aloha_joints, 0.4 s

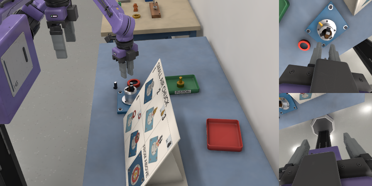R joints 153 37 72 107 101 122 -156, 343 -107 422, 0 0 -100, 0 -100 0, 94. L joints 140 33 32 111 -37 -68 18, 468 198 140, -1 0 -100, -73 -68 0, 23. Torso joints 774. Base. Camera 626 -940 835, -8 82 -57, 100 6 -5
[2.438, 0.582, 0.558, 1.943, -0.644, -1.188, 0.311, 0.24, 2.669, 0.643, 1.259, 1.860, 1.756, 2.134, -2.731, 1.00, 0.774, 0.000, 0.000, 0.000]

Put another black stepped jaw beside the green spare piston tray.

[2.281, 0.500, 0.630, 1.837, -0.697, -1.138, 0.229, 0.24, 2.668, 0.644, 1.259, 1.862, 1.757, 2.132, -2.729, 1.00, 0.775, 0.000, 0.000, 0.000]
